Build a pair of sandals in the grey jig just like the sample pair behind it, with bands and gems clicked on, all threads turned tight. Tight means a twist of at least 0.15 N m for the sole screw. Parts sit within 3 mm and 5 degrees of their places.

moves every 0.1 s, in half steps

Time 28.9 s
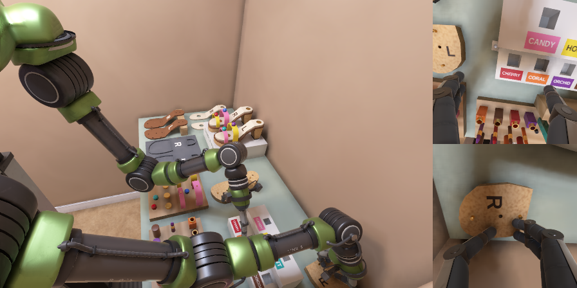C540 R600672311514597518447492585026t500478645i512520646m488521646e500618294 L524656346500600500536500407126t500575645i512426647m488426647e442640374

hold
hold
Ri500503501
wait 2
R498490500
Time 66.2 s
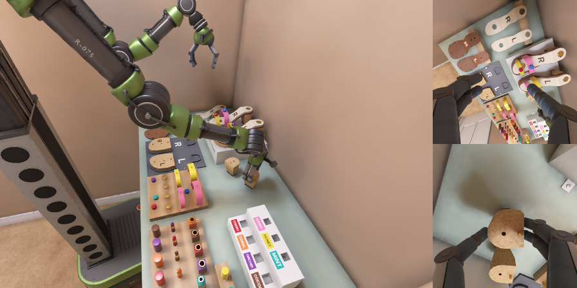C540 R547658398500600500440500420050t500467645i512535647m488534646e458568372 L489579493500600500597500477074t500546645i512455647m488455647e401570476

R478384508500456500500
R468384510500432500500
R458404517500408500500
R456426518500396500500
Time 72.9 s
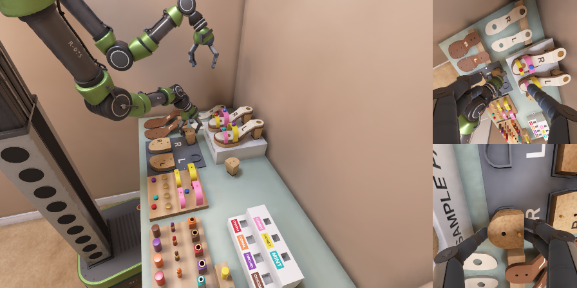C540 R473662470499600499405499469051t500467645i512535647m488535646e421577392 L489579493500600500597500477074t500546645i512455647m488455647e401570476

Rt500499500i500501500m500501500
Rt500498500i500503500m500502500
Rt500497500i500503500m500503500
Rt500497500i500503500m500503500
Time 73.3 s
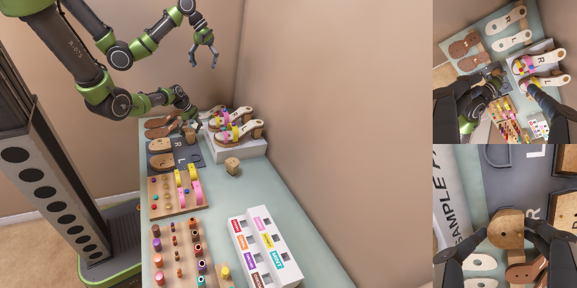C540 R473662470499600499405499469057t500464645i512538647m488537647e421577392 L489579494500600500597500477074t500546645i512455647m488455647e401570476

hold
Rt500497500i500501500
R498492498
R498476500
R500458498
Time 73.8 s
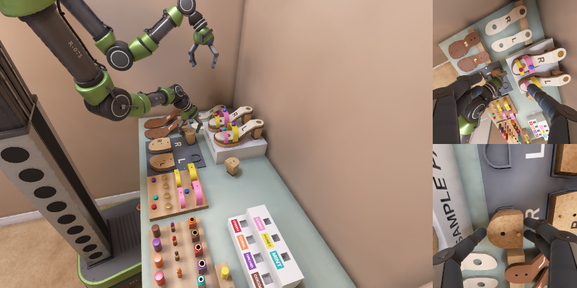C540 R473661470499600499405499470061t500461645i512539647m488539647e421578391 L489579494500600500597500477074t500546645i512455647m488455647e401570476

R501442494500502500500t500499501
R509440475500512500500
R521450445500528500500
R533466413500546500500t500495500i500505500m500506500
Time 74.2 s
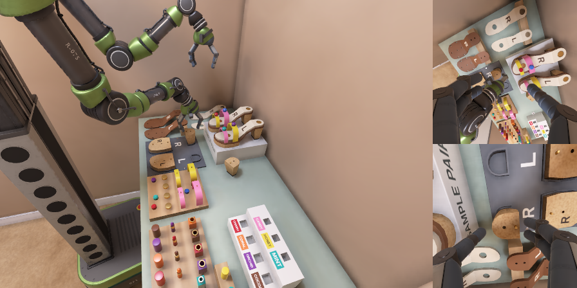C540 R474652467499600499403499475062t500460646i512539647m488539647e419579387 L489579494500600500597500477074t500546645i512455647m488455647e401570476

R545482388500560500500
R558492377500568500500
R570498375500570498500t500498500
R583500381498568498500
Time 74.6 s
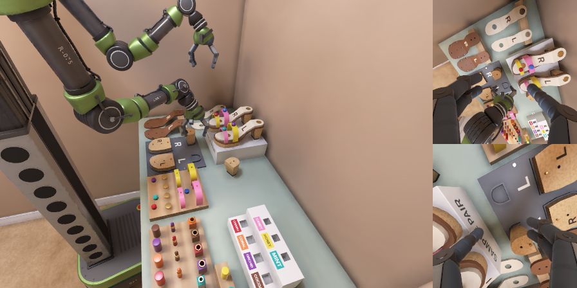C540 R483649449499600500400499509072t500455646i512544647m488544647e418580379 L489579493500600500597500477074t500546645i512455647m488455647e401570476

R594502391498566498500
R604502400498562498500
R613502409500560498500
R619502417500556498500
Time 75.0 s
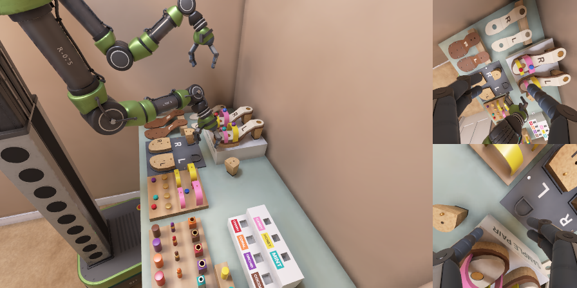C540 R499649432500600501410499543072t500455646i512544647m488545647e423580379 L489579494500600500597500477074t500546645i512455647m488455647e401570476

R624502424500556500500
R619504429498552500500
R610506437498546500500
R585512449498536498500
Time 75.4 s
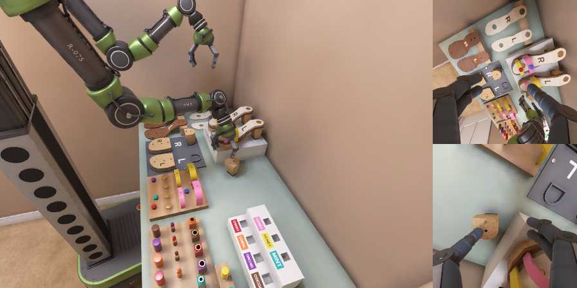C540 R518650420499600501426499568072t500455646i512544647m488545647e436576384 L489579493500600500597500477074t500546645i512455647m488455647e401570476

R557518468500522498500
R528518481500512498500
R510514492
hold
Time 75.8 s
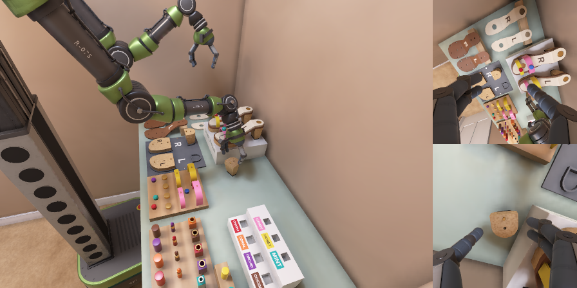C540 R526653416500600501434499575072t500455646i512544647m488545647e443573386 L489579493500600500597500477074t500546645i512455647m488455647e401570476

R500502500
hold
hold
R496514499
R496530501498502500500
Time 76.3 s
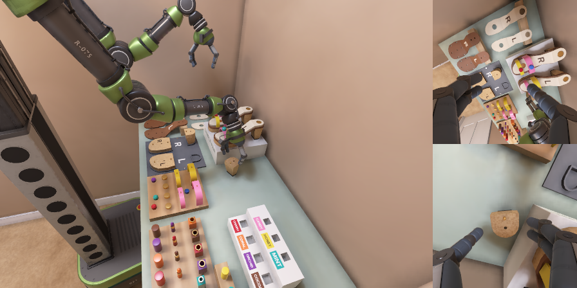C540 R526653416500600501434500575072t500455646i512544647m488545647e443573386 L489579493500600500597500477074t500546645i512455647m488455647e401570476

R496546501
R496552501
R498548500500500500500
R498536500
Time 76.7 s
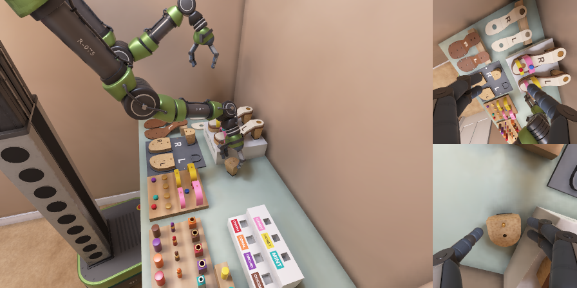C540 R526661416500600500434500576072t500455646i512544647m488545647e446571388 L489579493500600500597500477074t500546645i512455647m488455647e401570476

R498522498
hold
hold
Rt500504500i500496500m500496500
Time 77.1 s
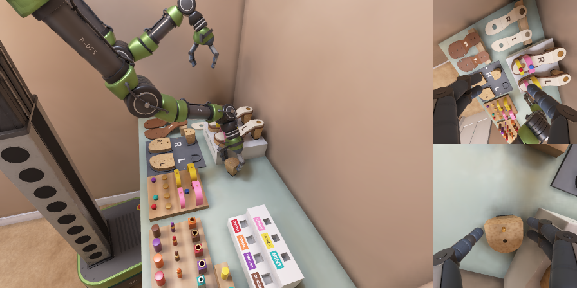C540 R526663416500600500434500575072t500455646i512544647m488545647e447570389 L489579493500600500597500477074t500546645i512455647m488455647e401570476

Rt500512500i500488500m500488500
Rt500512500m500488500
Rt500512500i500489500m500488500
Rt500503499i500498499m500498499
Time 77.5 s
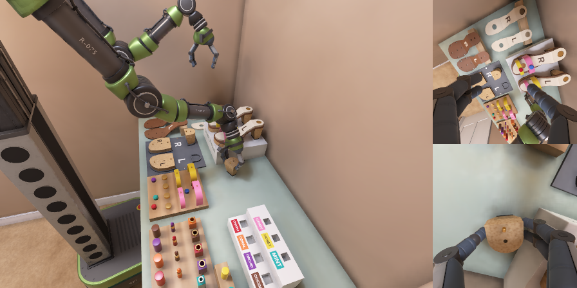C540 R526663416500600500434500575054t500464646i512535647m488535647e447570389 L489579493500600500597500477074t500546645i512455647m488455647e401570476

Rt500512497i500492498m500493498
Rt500520494i500485496m500487497
Rt500521494i500483496m500485497
R498500500t500522494i500480496m500481496
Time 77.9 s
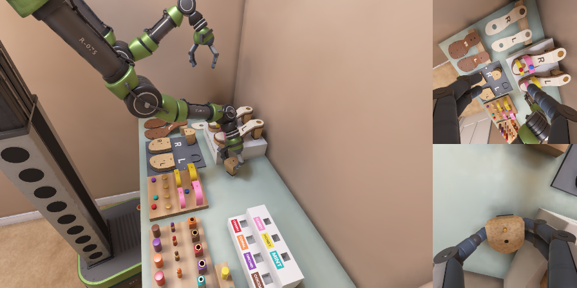C540 R526663416500600500434500575052t500466645i512535647m488535646e447570389 L489579493500600500597500477074t500546645i512455647m488455647e401570476

hold
hold
R498486500
R496468499
R484442501
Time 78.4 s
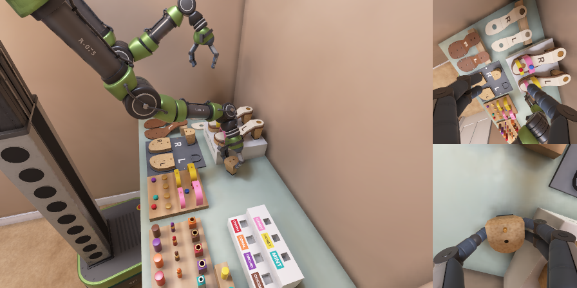C540 R525661416500600500434500575052t500466645i512535647m488535646e446571388 L489579493500600500597500477074t500546645i512455647m488455647e401570476

R465424502
R432424504
R403436506
R378458508
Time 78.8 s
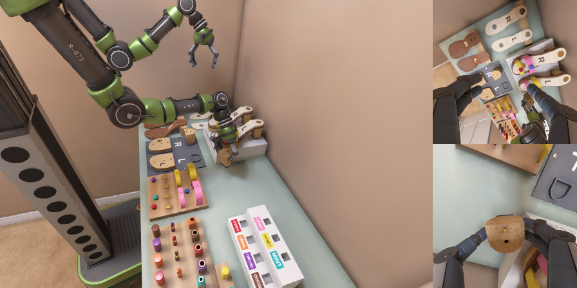C540 R515649417501600500434500575052t500466645i512535647m488535646e435576383 L489579493500600500597500477074t500546645i512455647m488455647e401570476

R368478510500502502500
R363492513500512502500
R364498519500526502500
R370500532500550500500
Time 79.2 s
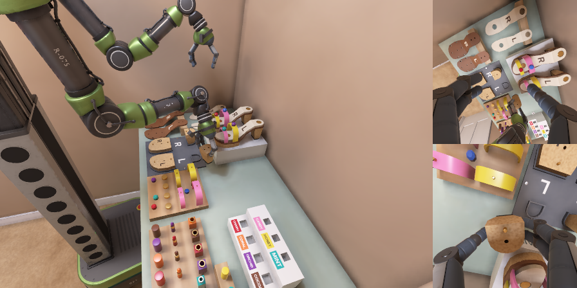C540 R494647420500600500440500580052t500466645i512535647m488535646e421581376 L489579493500600500597500477074t500546645i512455647m488455647e401570476

R379502546500566500500
R409504564500562500500
R441506574500546502500
R471522576
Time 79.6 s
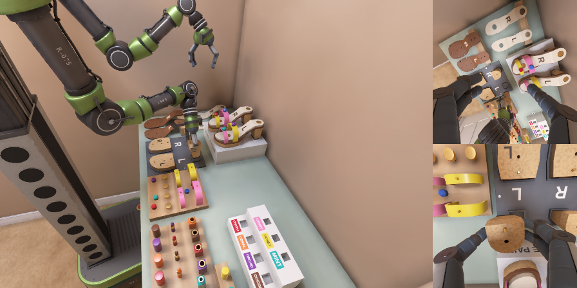C540 R480647429501600500468501595052t500466645i512535647m488535646e419580378 L489579493500600500597500477074t500546645i512455647m488455647e401570476

R489536569
R495546546
R497542526
R498528510
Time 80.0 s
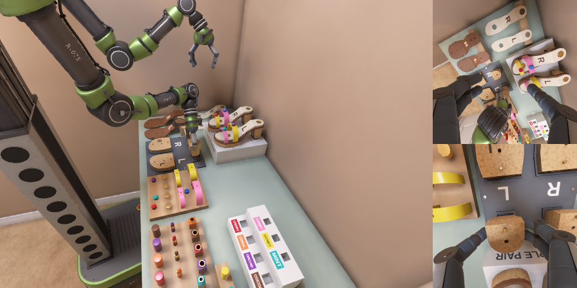C540 R479654437500600499470501595052t500466645i512535647m488535646e424578386 L489579494500600500597500477074t500546645i512455647m488455647e401570476

hold
R500506500
hold
hold
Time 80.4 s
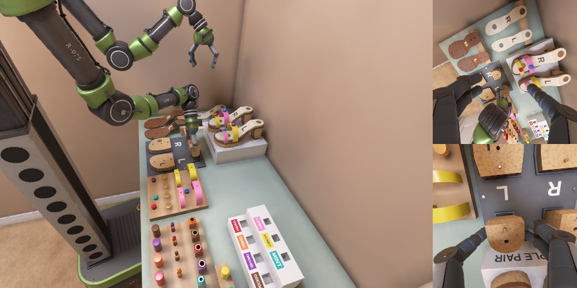C540 R479655437500600500470500595052t500466645i512535647m488535646e425578387 L489579493500600500597500477074t500546645i512455647m488455647e401570476

hold
R500510498502502498500
R503522496
R503530496502504498500
R500532498502502498500
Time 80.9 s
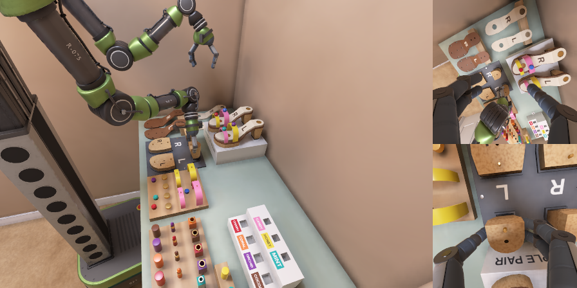C540 R480658437500600501472499596052t500466645i512535647m488535646e425578387 L489579493500600500597500477074t500546645i512455647m488455647e401570476

R500528498
R498522500
R500514500
R498508500
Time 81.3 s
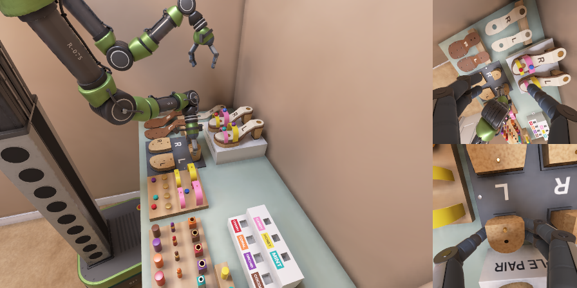C540 R480662437501600501472499596052t500466645i512535647m488535646e425578388 L489579493500600500597500477074t500546645i512455647m488455647e401570476

hold
hold
R498500500
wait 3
Rt500518496i500483497m500484497 L492508500500512498500
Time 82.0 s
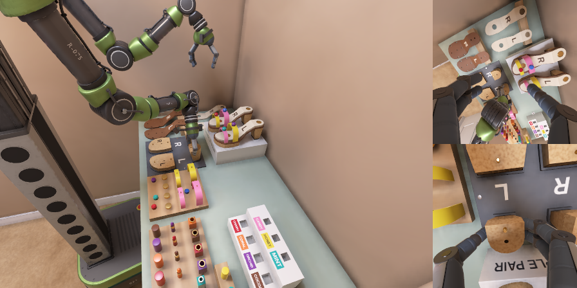C540 R480661437501600501472499596052t500466645i512535647m488535646e425578388 L489579493500600500597500477074t500546645i512455647m488455647e401570476

Rt500507499i500493499m500493499 L485518505503526496500
Rt500499500i500501500m500501500 L471534511503550493500
R500502500t500498500i500502500m500502500 L461546513506570491500
Rt500498500i500503500m500503500 L452558517508586489500
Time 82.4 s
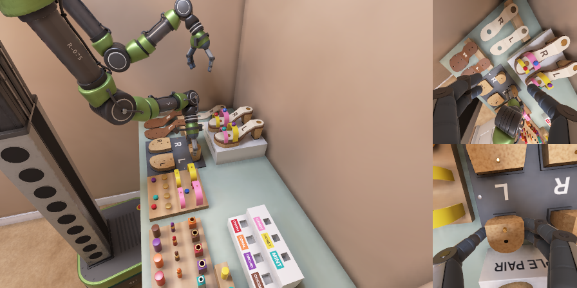C540 R480661437501600501472499596057t500463645i512537647m488537646e425578388 L485585495504600502587497451074t500546645i512455647m488455647e397572477

Rt500497500i500504500m500504500 L452562519510594488500
Rt500497500 L461564523513594484500
R498498498t500497500i500502500m500502500 L472562527518594479500
R498486498 L480566533525594476500
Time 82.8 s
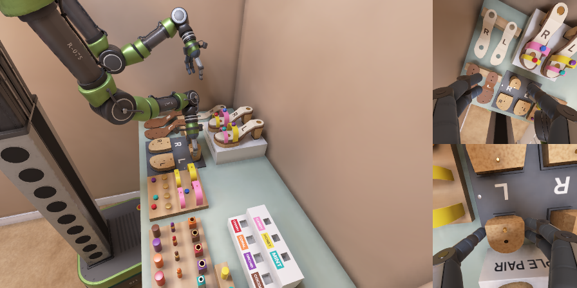C540 R480661437501600501472499596063t500460645i512540647m488540646e426578388 L479595500515599505551497414074t500546645i512455647m488455647e390574478

R498472498t500498500 L481568537533598474500
R497456495 L482570541541598475500
R498448491 L482570543549598477500
R501444472500498500500t500499501 L484568544555596480500
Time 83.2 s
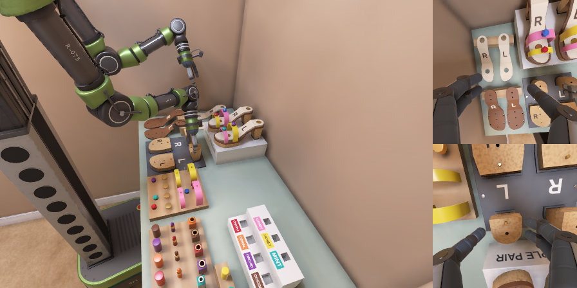C540 R480654437501600501472499596064t500459645i512540647m488540646e424578386 L477606507534593514501515401074t500546645i512455647m488455647e385576478

R505444450500496500500t500504501i500496500m500496500 L482566543560594483500
R511440423500494500500t500512500i500488500m500488500 L478560539561594489500
R513434401498492500500t500512500i500488500m500488500 L468560531562594495500
R516432385498492500500t500511500i500488500m500488500 L453560522560596505500
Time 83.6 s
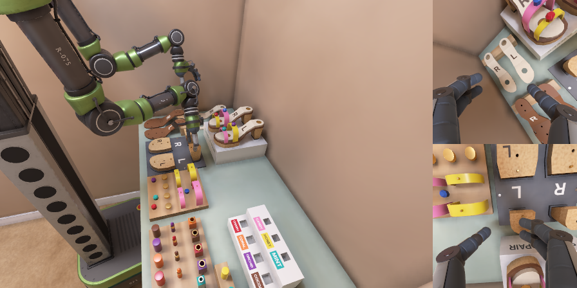C540 R482644425501600501468499595043t500469646i512530647m488530646e419581378 L473615513549584522455547424074t500546645i512455647m488455647e380578475

R517430379498490500500t500505499i500496499m500496499 L439562513557598513500
R515432377498490500500t500503500i500497500m500498500 L426564506553598520500
R515432377498490500500t500505498i500496499m500496499 L416568501550598524500
R517432377498490500500t500513496i500490498m500490498 L409572497550598526500
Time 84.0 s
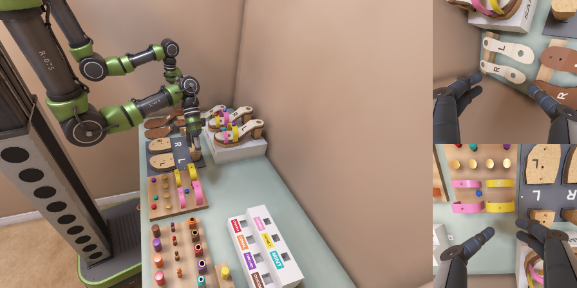C540 R485633405501600501463499593031t500476644i512524646m488525646e412582368 L462626515553583519422556474074t500546645i512455647m488455647e372580470

R517432379498490500500t500502500i500498500m500499500 L403576496550598528500
R515438389498492500500t500507499i500494499m500495499 L399582495552598528500
R512446403498492500500t500493502i500504501m500504501 L397584497552598526500
R507462428t500494502i500504501m500503501 L400584502550592524500
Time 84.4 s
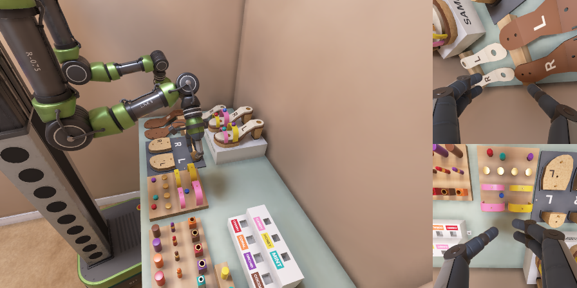C540 R487623388500600501459499591026t500479644i512521646m488522645e405582363 L446639514550585515416543534074t500546645i512455647m488455647e358582463

R505474450 L407580507549586519500
R503486474498498500500 L422578514552584514500
L434576518555586508500
R501500496 L448574519556584504500
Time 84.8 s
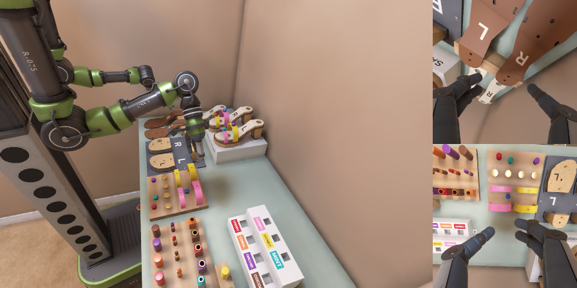C540 R488620383500600500458500591032t500475646i512524646m488524646e404582363 L434651517550585515441520578074t500546645i512455647m488455647e344581456

L456570518553576502500
L473560513541558500500
L486548508527538499500
L497530504
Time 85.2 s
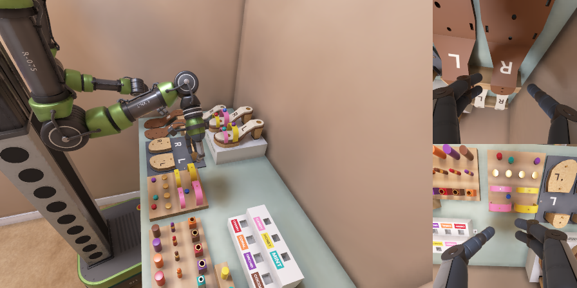C540 R488620383500600500458500591032t500475646i512524646m488524646e404582363 L430660519555582517469501595074t500546645i512455647m488455647e338579451

hold
hold
R498502500
hold
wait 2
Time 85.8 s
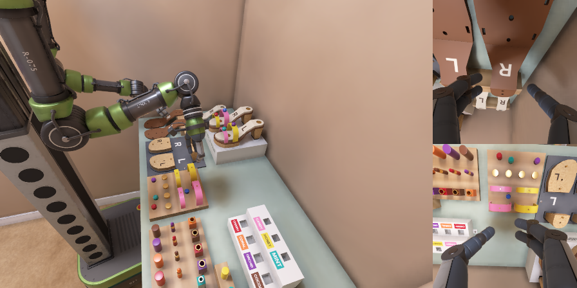C540 R488620383500600500458500591032t500475646i512524646m488524646e404582363 L430661519555581517470500596074t500546645i512455647m488455647e338579451

hold
L502502500
hold
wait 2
L508512501
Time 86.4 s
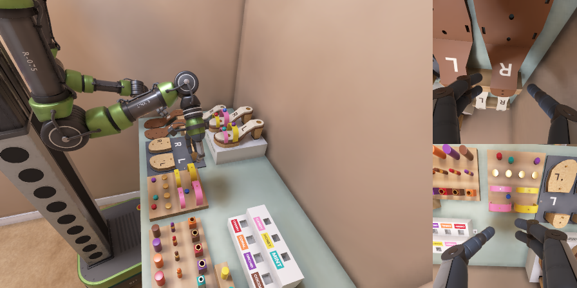C540 R488620383500600500458500591032t500475646i512524646m488524646e404582363 L430661519555581517470500596074t500546645i512455647m488455647e338580451

L518526503
L529540506
L533548508
L529544508
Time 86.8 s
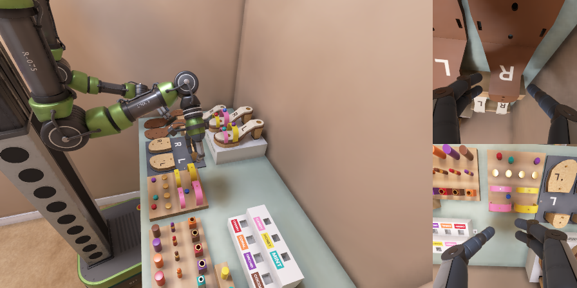C540 R488620383500600500458500591032t500475646i512524646m488524646e404582363 L435667520556581517470500596074t500546645i512455647m488455647e343581454

L521534506
L512520502
hold
hold
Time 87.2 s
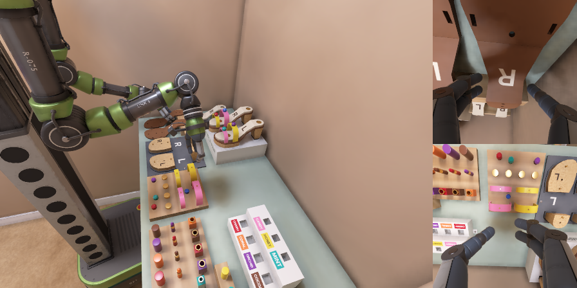C540 R488620383500600500458500591032t500475646i512524646m488524646e404582363 L437670521555581517470500596074t500546645i512455647m488455647e347581457

Lt500496500i500504500m500504500
Lt500488500i500512500m500512500
Lt500488500i500512500m500512500
Lt500488500i500512500m500512500
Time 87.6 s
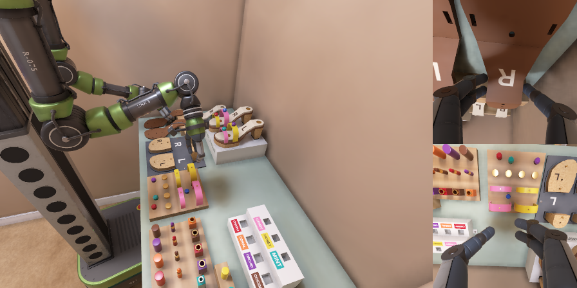C540 R488620383500600500458500591032t500475646i512524646m488524646e404582363 L437670521555581517470500596055t500537646i512465647m488464647e347581457

Lt500495499i500503499m500504499
Lt500485497i500509498m500511498
Lt500475492i500517495m500519495
Lt500474492i500519496m500521495
Lt500473491i500521495m500524494
Lt500474492i500522495m500525494
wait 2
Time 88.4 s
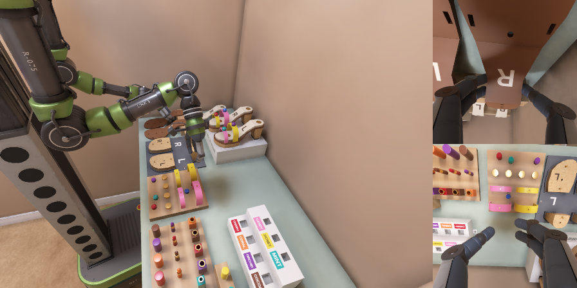C540 R488620383500600500458500591032t500475646i512524646m488524646e404582363 L437670521555581517470500596051t500534645i512466646m488464647e347581457

L500488500
L500474500
L500458498
L501446492
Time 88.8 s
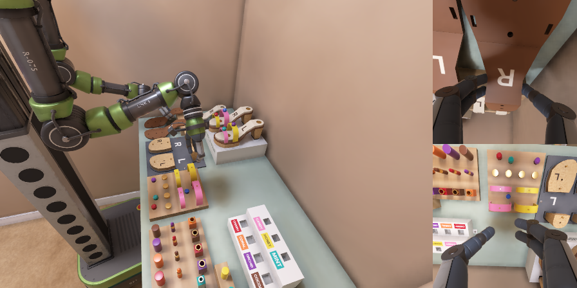C540 R488620383500600500458500591032t500475646i512524646m488524646e404582363 L437666521555581517470500595051t500534645i512466646m488464647e345581456

L509434473500502502500
L518430448
L531438420500500502500
L540454398500500502500
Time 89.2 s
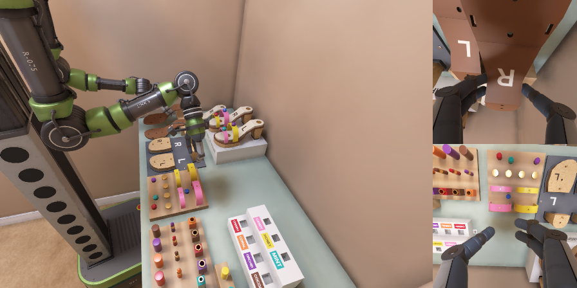C540 R488620383500600500458500591032t500475646i512524646m488524646e404582363 L440655512555582517471500596051t500534645i512466646m488464647e340580455

L547472383500500502500
L550486375
L550496373497500504500
L551502371
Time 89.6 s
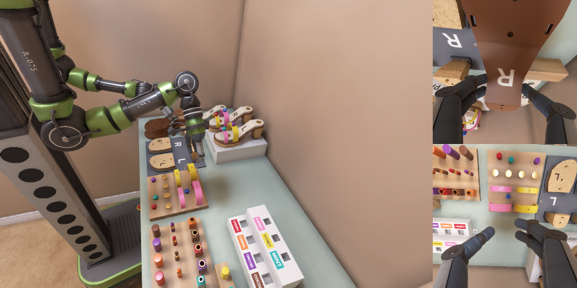C540 R488620383500600500458500591032t500475646i512524646m488524646e404582363 L448652493553583517470499595051t500534645i512466646m488464647e340581461

L551504371497500504500
L550504373
L546508385497502504500
L539512400
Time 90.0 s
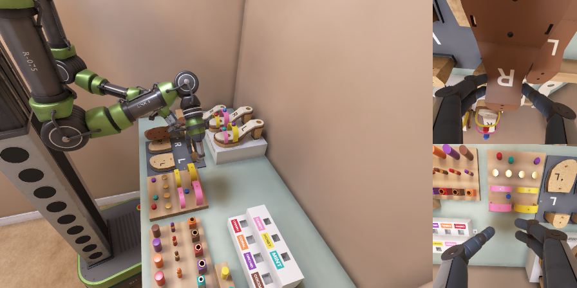C540 R488620383500600500458500591032t500475646i512524646m488524646e404582363 L456653474552584517470499596051t500534645i512466646m488464647e350582464

L528516426
L517518452
L508514477
hold
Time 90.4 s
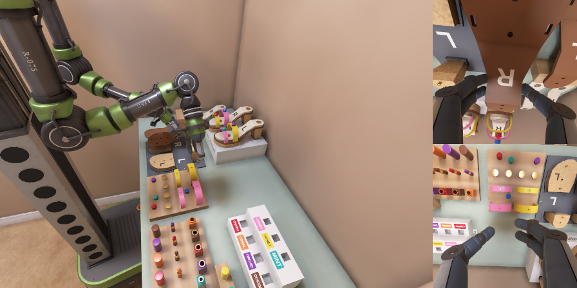C540 R488620383500600500458500591032t500475646i512524646m488524646e404582363 L459655466552584516471500596051t500534645i512466646m488464647e356582463

hold
hold
L498502500500500502500
hold
hold
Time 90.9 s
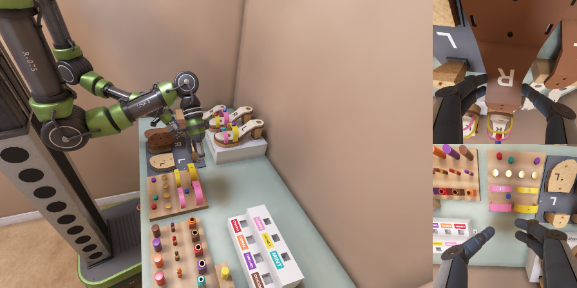C540 R488620383500600500458500591032t500475646i512524646m488524646e404582363 L459656466551584516471500596051t500534645i512466646m488464647e357582463

hold
L498512500498500500500
L498524502
L498534502
L498536502498500500500
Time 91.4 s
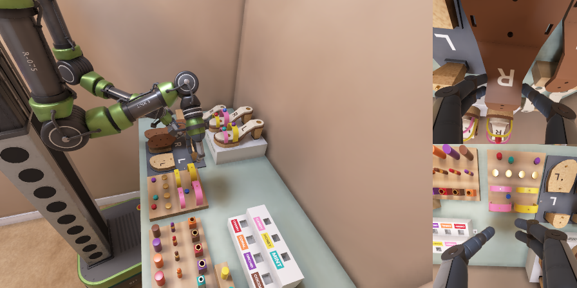C540 R488620383500600500458500591032t500475646i512524646m488524646e404582363 L459658466551584515471501596051t500534645i512466646m488464647e357582462

L498532500
L498526500
hold
hold
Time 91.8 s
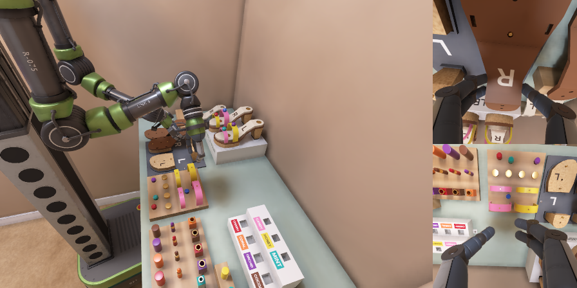C540 R488620383500600500458500591032t500475646i512524646m488524646e404582363 L459663466552584515471501596051t500534645i512466646m488464646e359582462

L498504500
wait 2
Lt500487497i500511498m500513498
Lt500500501i500501500m500501500
Lt500501500i500499500m500499500
Lt500502500i500497500m500497500
Lt500503500i500496500m500496500
Lt500505500i500494500m500495500
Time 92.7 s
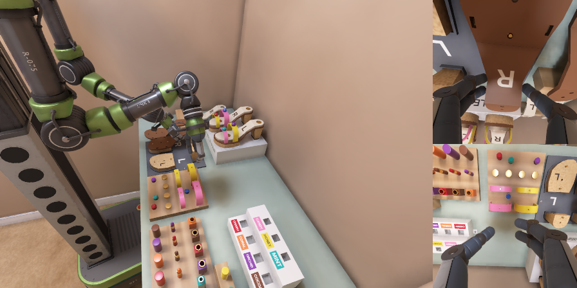C540 R488620383500600500458500591032t500475646i512524646m488524646e404582363 L459663466552584515471501596058t500537645i512463647m488461647e359582462

Lt500505500i500496500m500498500
hold
hold
hold
L494494499
